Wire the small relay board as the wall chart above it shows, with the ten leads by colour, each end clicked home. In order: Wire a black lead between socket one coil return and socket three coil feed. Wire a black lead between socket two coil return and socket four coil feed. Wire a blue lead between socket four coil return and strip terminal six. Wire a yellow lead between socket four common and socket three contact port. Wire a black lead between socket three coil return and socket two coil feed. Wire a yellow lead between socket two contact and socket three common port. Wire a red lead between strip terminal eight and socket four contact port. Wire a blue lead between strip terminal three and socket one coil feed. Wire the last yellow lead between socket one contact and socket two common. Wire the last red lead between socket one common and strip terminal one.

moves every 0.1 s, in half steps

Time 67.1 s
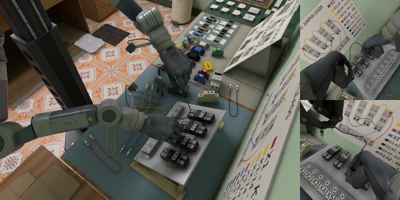C554 R516657331546588509585459467000t518535607i519555608m507544574r490540566l478539560e393625314 L521634359521596479451529582000t518461606i519450608m507455563r490457556l478458551e494634458

Rt500503500i501495500
Rt500504500i500495499
Ri501495499
Rt500504499
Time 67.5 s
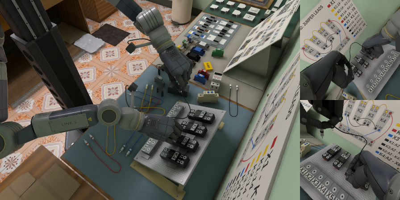C554 R516657331546588509585459467000t518538607i519551609m507544574r490540566l478539560e393625314 L521634359521596479451529582000t518461606i519450608m507455563r490457556l478458551e494634458

Rt500505499i500499499
Rt500503499
Rt500504497i500495496m500500499l501500499
Rt501506496i502492495m500500497r500500497l501500497
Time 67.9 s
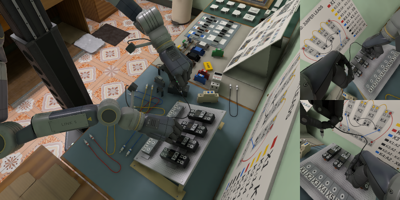C554 R516657331546588509585459467000t517539607i519552608m507544574r490540566l479539560e393625314 L521634359521596479451529582000t518461606i519450608m507455563r490457556l478458551e494634458

Rt500504497i501493496
R497494503m500500497r500500497
R494488504m500500497r500500497l501501497
R494486504m500500497
